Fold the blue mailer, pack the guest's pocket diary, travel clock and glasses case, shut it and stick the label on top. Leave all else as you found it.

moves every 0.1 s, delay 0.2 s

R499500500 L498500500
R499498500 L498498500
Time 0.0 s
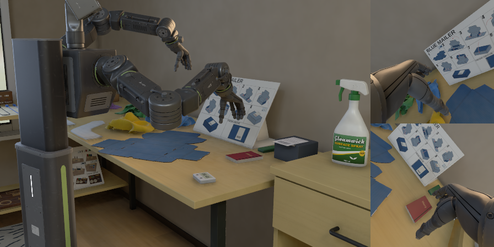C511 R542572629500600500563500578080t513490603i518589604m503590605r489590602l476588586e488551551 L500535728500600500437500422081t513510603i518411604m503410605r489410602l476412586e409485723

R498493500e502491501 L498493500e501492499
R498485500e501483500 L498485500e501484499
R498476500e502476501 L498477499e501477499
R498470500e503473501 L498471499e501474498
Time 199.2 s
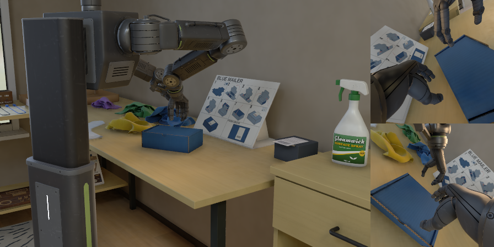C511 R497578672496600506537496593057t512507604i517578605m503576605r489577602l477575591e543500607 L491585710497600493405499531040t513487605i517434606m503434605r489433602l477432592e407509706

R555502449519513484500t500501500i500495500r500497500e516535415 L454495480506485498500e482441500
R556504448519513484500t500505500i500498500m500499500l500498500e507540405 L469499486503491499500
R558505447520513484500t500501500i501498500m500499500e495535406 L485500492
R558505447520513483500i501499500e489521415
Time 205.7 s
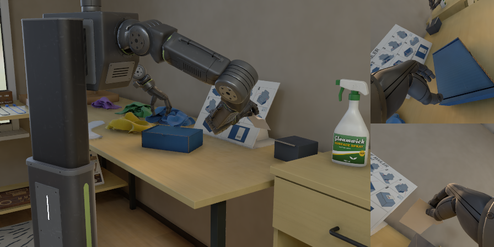C511 R558569642559547566535412532000t513534604i519542605m504543605r490539601l477540592e537532541 L475581704499600500401499513040t513487605i517434606m503434605r489433602l477432592e398488707

R443502535500489500500
R443502535500489500500e491528522
R443502535501489500500t502512495i498491496e490528525
R442502535501490500500e488529527
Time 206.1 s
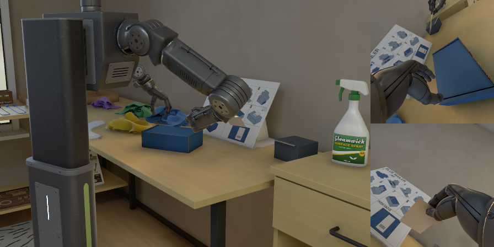C511 R538569654551547572531412536000t513534604i519542605m504543605r490539601l477540592e533543548 L475581704499600500401499513040t513487605i517434606m503434605r489433602l477432592e398488707

R442502535501490500500
R443502534500490500500
R443502534500489500500
R442502534500489500500e481524534
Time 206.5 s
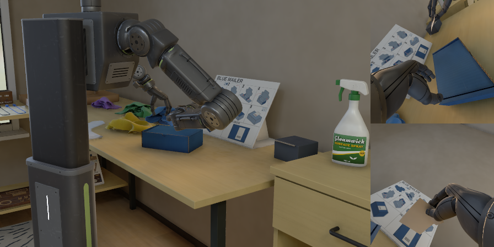C511 R517570666542547578527412539000t513534604i518542605m504543605r490539601l477540592e527554557 L475581704499600500401499513040t513487605i517434606m503434605r489433602l477432592e398488707

R443503534500490500500e481522536
R452508529500491500500
R463514522500493500500
R477513513
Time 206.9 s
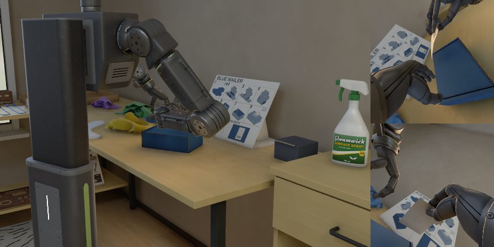C511 R498571678533547582522412542000t513534604i518542605m504543605r490539601l477540592e520562569 L475581704499600500401499513040t513487605i517434606m503434605r489433602l477432592e398488707

hold
R497503501500499500500
hold
R500501499
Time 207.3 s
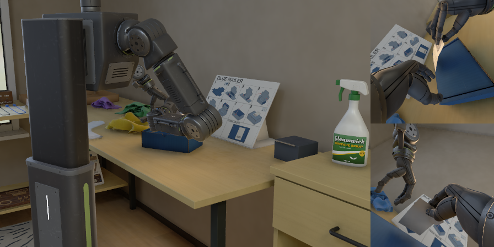C511 R492574681530547583520412543000t513534603i518542605m504543605r490539601l477540592e516565572 L475581704499600500401499513040t513487605i517434606m503434605r489433602l477432592e398488707

hold
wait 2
L500501498
hold
Rt503512496 L500501498
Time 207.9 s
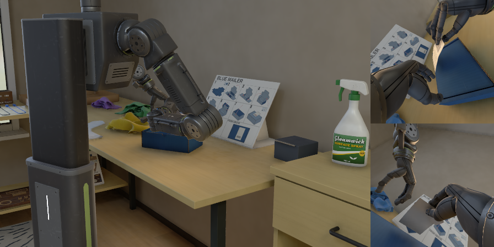C511 R492574681530547583520412543000t513534603i518542605m504543605r490539601l477540592e516565572 L475581704499600500401499513040t513487605i517434606m503434605r489433602l477432592e398488707

hold
hold
R500508500
R501516500
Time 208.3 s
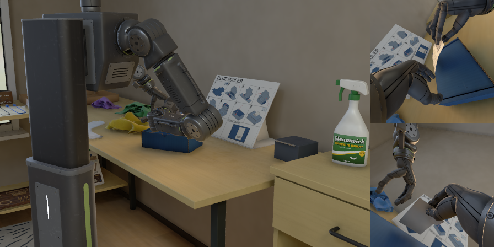C511 R492574681530547583520412543000t513534604i518542605m504543605r490539601l477540592e516565572 L475582704499600500401499513040t513487605i517434606m503434605r489433602l477432592e399488707

R499520496
R497520492
R495519489
R494519488 L501501497
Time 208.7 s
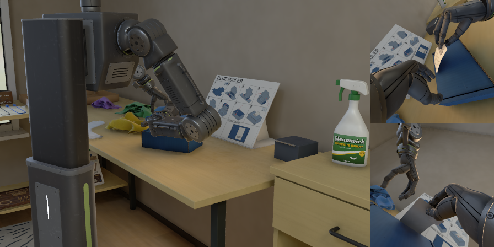C511 R492579680530547583520412543000t513534604i518542605m504543605r490539601l477540592e515566572 L475582704499600500401499513040t513487605i517434606m503434605r489433602l477432592e399488707

R494519489 L510502493e511499498
R495520490 L521503488e521502496
R496521491 L530504484e526506495
R497520492 L533505483e525511495
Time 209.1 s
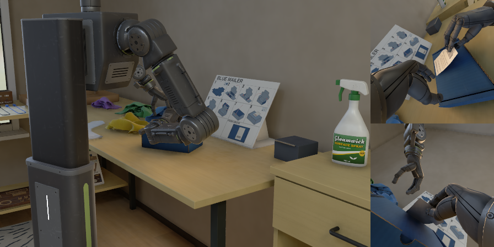C511 R490586676530547583520412542000t513534604i518542605m504543605r490539601l477540592e513566570 L478582702499600500401499513040t513487605i517434606m503434605r489433602l477432592e402488706

R498514495 L533505483e521517496
L531506483e517523497
L528511484e514526497
L523517486e513527497
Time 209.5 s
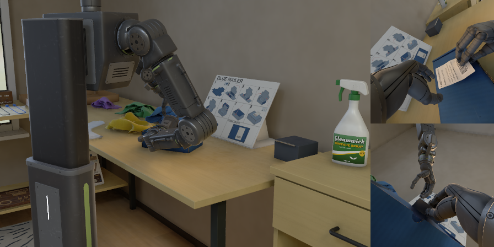C511 R489591675530547583520412542000t513534604i518542605m504543605r490540601l477540592e512567569 L490584696498600500401498513040t513487605i517434606m503434605r489433602l477432592e411494705

Re503499502 L515522489e509529497
L508523493e502527498
Rm500497498 L503520496e498525499
L500517497e498518499
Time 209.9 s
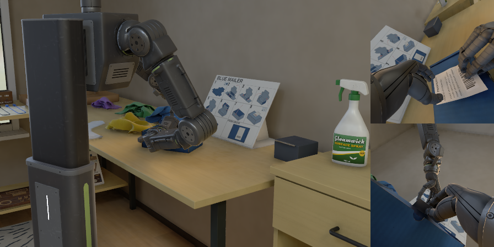C511 R489591675530547583520412543000t513534604i518542605m504543605r490540601l477540592e512567570 L497590693498600500401499513040t513487605i517434606m503434605r489433602l477432592e414504704

Le497510500
L498506498
L496506495
L494506490
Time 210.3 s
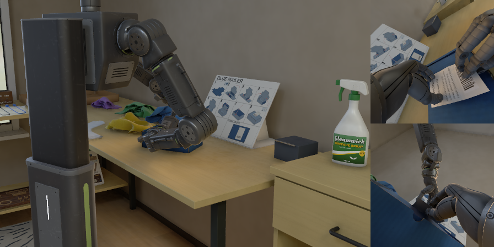C511 R489591675530547583520412543000t513534604i518542605m504543605r490540601l477540592e512567570 L498593692500600500401500513039t513487605i517435605m503435605r489433602l477432592e414509704

Rt502511496m500497499r501498499 L492507486i501499500
R499501499 L491507485m500499501
L490507484
L491507485i501500500e496501501
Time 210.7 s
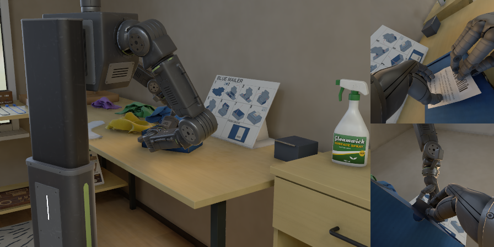C511 R489591675530547583520412543000t513534604i518542605m504543605r490540601l477540592e512567570 L496593689500600500401500513039t509486604i517434605m503435605r489433602l477432592e412510704

L493506489t505502501
Lt505502500
Lt505502500i500501500
Rt502513495i499492497m499499500r500497498l501498499 L497506497
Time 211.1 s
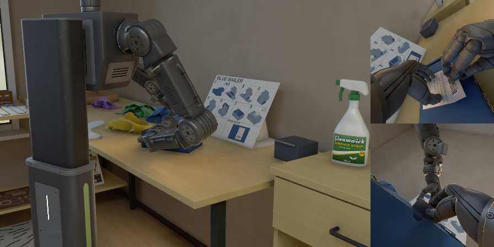C511 R489591674530547583520412543000t513533604i518541605m504542605r490541602l477541592e512567570 L495593686500600501401500513040t511487604i518434605m503435605r489433602l477432592e411511704

Lt503501501m501499501
Rt501510497i499494498m500499500l501499500 L497507497
R499498499t500503499i500498499m500500499r500499500 L496509496m502498501
R499496498t500500499i500501500m500501500r500501500l500501500 L496511496
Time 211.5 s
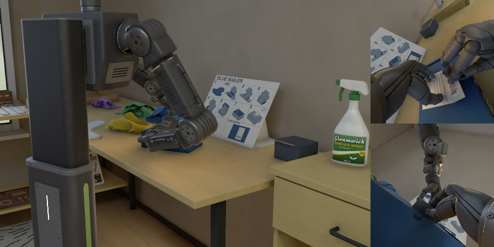C511 R489591674530547583520412543000t513532604i518541605m503542605r490541601l477541592e512567570 L495593686500600500401500513040t513488605i518434605m503435605r489433602l477432592e411511704

R498494498t500500499i501505501m501502500r500502500l500502500
R498494497t500501499m501503500r500503500l499504500 Lt501500500
Rt501502499i500506501m501503500r501504501l500504500 Li500500501
Rt501500499i500509500m500508500r501508501l499507500 Lt500499500m500497502
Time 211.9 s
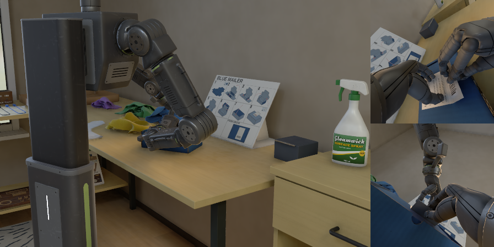C511 R489590674530547583520412543004t512526605i518541605m504544605r490542601l477543592e513567569 L495594685500600500401500513041t514488605i518435605m504435604r489433602l477432592e411511704

Rt501496499i500514501m500511501r500509500l500514500 L496510498
R499499497t501496498i500509499m499509500l500512500 Lt500498500m500496502
R497498494i500508499r499507500 Lt500498500
R495495490i500504500 Lm500496502
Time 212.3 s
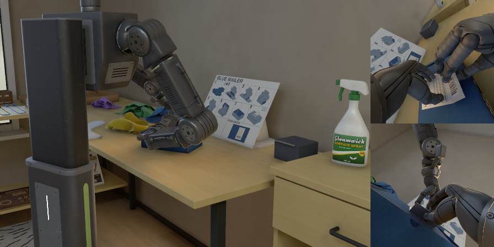C511 R489589674530547583520412542021t512519605i518552606m504554605r490551601l477555592e513567569 L494593685501600500401501513040t514488605i517435606m504435605r489433602l477432592e410511704

R493493486m500501500 Lt499498500i500499500
R493492485t501505499 Lm499495502
R492492484t501507499
R490492483t502509499 Lt497498499i500498500
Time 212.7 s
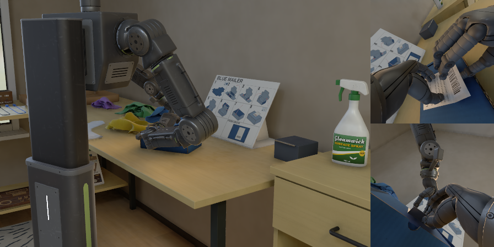C511 R487587671530547583520412542028t512515605i518556606m503555605r490556602l477557592e513566566 L494593684501600500401501513039t515488605i518436605m504436605r489433602l477432592e410511704

R490493480t500505500 Li500498500m499494502
R490494480 Li500498500m499494502
R493496485 Lt498499500
Lt498499500m499493503
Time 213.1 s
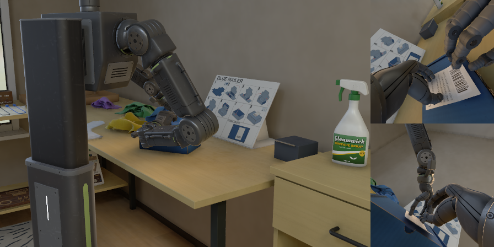C511 R484584663530547583520412543020t513523604i518556606m503556605r490556602l477557592e513566561 L494594684501600500401501513039t513487604i518435605m504436604r489433602l477432592e410512704

Li500498501
Lm498493503
hold
Lm498492503
Lt499500501i500497501
R501502502 Lt499501501
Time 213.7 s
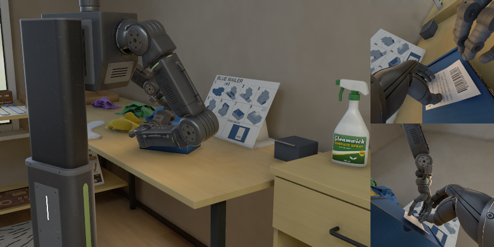C511 R483583661530547583520412543020t513523604i518556606m503556605r490556602l477557592e513565560 L494593684501600500401501513038t512486604i517435606m503435605r489433602l477432592e410512704

R501503502 Li501497500m499492503
hold
Lt500502500
Lm499491503
Lt500502500
Lt500502500i499500500
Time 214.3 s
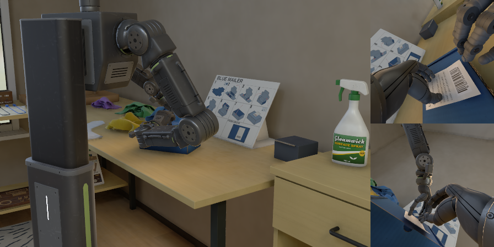C511 R483583662530547583520412542020t513523604i518556606m503556605r490556602l477557592e513565560 L494593684501600500401501513039t512486605i518433606m503436605r489433602l477432592e410511704

R508501499t500494500i500506499m500506500r500507500l500507500 L497510500500499502500
R521500494t500488500i500512499m500512500r500512500l500512500 L496507498t500503500m499490503
R535498490i500511500m500512500l500512500 L495506495i500501500
R544497486r500507500 L494506490
R550496485m500503500e532469483 L493506486499499502500t501499500
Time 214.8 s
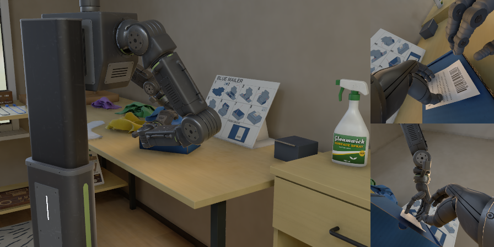C511 R489583660530547583520412543039t513514604i518565605m503565605r490566602l477568592e517562557 L494593684501600501401501513042t512488605i517433606m503433605r489433602l477432592e409512705

R554495487501499500500 L491507483i500501500
R556495491 L491507483499499502500m501495502
R557495495500498500500 L491507484
R555495498 L491507484m502500501
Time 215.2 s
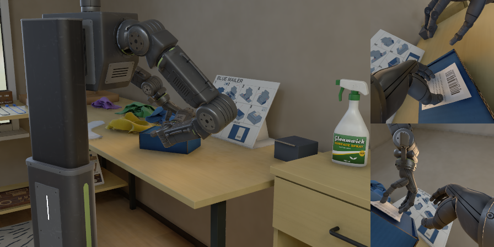C511 R508581656528547584520412543044t513511604i518568605m503568605r489568602l477571592e528551552 L492593680501600501401501511044t513488605i518434606m501428606r489433602l477432592e407515705

R549496499500498500500 L491507484499500502500m502503501
R537497500 L490507484m503505501
R520499499 L490506484500499502500m503506500
L490506484t500495499i500503499m503501499
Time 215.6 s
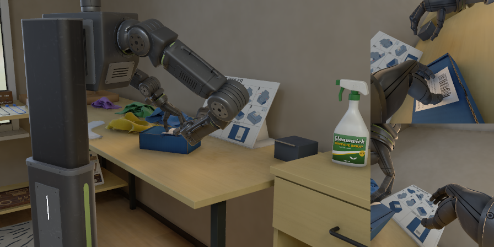C511 R526579656526547584519412543044t513511604i518568605m503568605r489568602l477571592e534542549 L490593675501600501401501510044t513487605i518434606m501427606r489433602l477432592e405518705

L490506484t501488498i500506499m502503499
L492505487499500502500t501484497i500508499m501504499
R499501500 Lt501490499i500505500
Lt500499500i500501500
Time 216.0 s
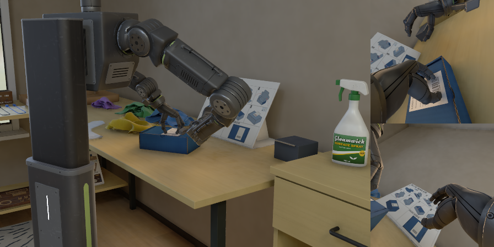C511 R528579656526547584519412543044t513511604i518568605m503568605r489568602l477571592e535542549 L488594670500600501400500509031t513478603i518439605m503430605r489433602l477432592e404521704

L497504497t499513502i500492501m500504501
Li500491501m500504501
Li500490501
Li500493500m501504501
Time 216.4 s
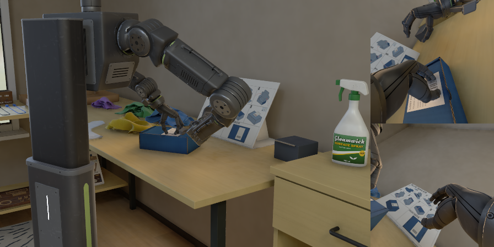C511 R528579656526547584519412543044t513511604i518568605m503568605r489568602l477571592e535542549 L487594669500600500400500509035t513483604i517437605m503433605r489433602l477432592e404521704

Lt500502500i500495500
R498500499
R497500499 Li500502500m501503501
L497504499i500504500
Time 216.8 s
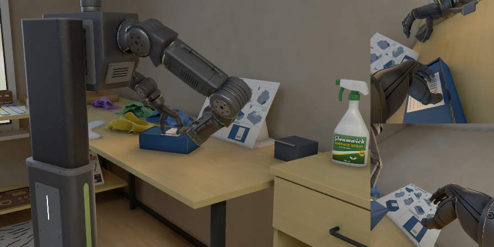C511 R528579656526547584519412543044t513511604i518568605m503568605r489568602l477571592e535542549 L488594669500600500400500509042t512487604i518430605m503434605r489433602l477432592e404521704

hold
hold
hold
L494506499504500499500
L492507499508500497500e496506499
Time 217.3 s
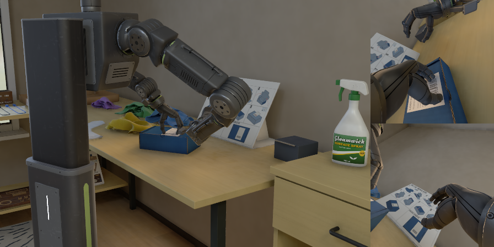C511 R527579656526547584519412543044t513511604i518568605m503568605r489568602l477571592e535542549 L488594669500600500400500509040t512487604i517434605m504435605r489433602l477432592e404521704

hold
Li500501500
L496507500501500501500m499501500
Li500502500
